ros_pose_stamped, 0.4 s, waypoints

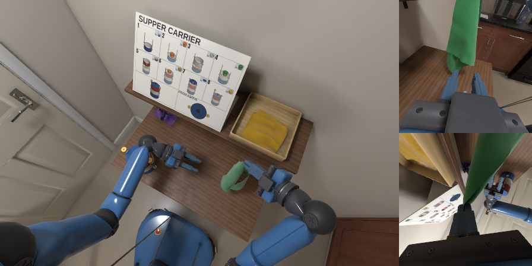R 507 -129 432, 36 78 -51, -82 1 -57, 2. L 472 44 220, 13 -93 -34, -99 -13 0, 31. Base. Camera 293 -51 1037, 36 17 -92, 47 -88 2
right_pose: {position: {x: 0.5068, y: -0.1286, z: 0.4324}, orientation: {x: -0.696, y: 0.519, z: 0.104, w: 0.485}}
right_gripper: {position: 0.0018}
left_pose: {position: {x: 0.4721, y: 0.0437, z: 0.2196}, orientation: {x: 0.616, y: -0.538, z: 0.434, w: 0.378}}
left_gripper: {position: 0.0306}
base: {forward: 0.0000, left: 0.0000, turn_left: 0.000}

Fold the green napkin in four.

right_pose: {position: {x: 0.5068, y: -0.1291, z: 0.4327}, orientation: {x: -0.696, y: 0.518, z: 0.104, w: 0.485}}
right_gripper: {position: 0.0030}
left_pose: {position: {x: 0.4721, y: 0.0441, z: 0.2193}, orientation: {x: 0.615, y: -0.539, z: 0.434, w: 0.379}}
base: {forward: 0.0000, left: 0.0006, turn_left: 0.000}
